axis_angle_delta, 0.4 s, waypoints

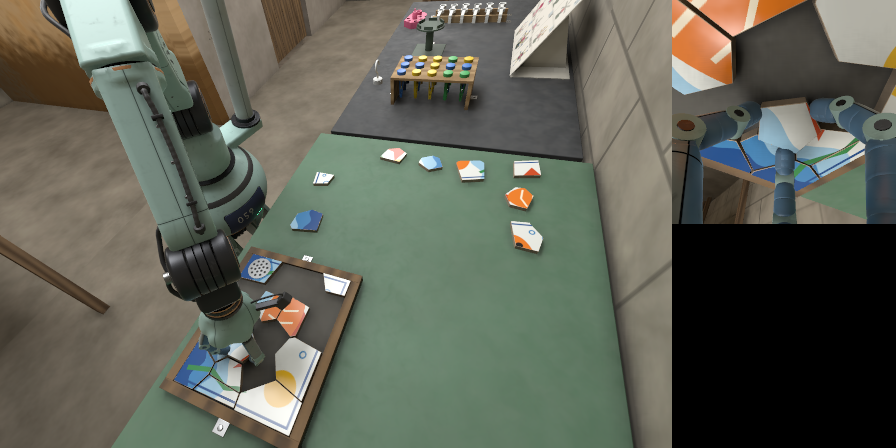R 368 -285 33, -10 -14 -99, 39 -92 9, 45, tips 0 -29 146, 28 16 146, -26 16 146. Base. Camera 696 -305 596, -46 46 -76, 80 58 -14

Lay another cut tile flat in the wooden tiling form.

position: 0.0 0.0 -0.1; rotation: 0.37 -0.35 0.86 0.1; gripper: 5.2; thumb: 0.0 -0.4 0.0; index: 0.4 0.2 0.0; middle: -0.4 0.2 0.0
base: 0.0 0.0 0.0
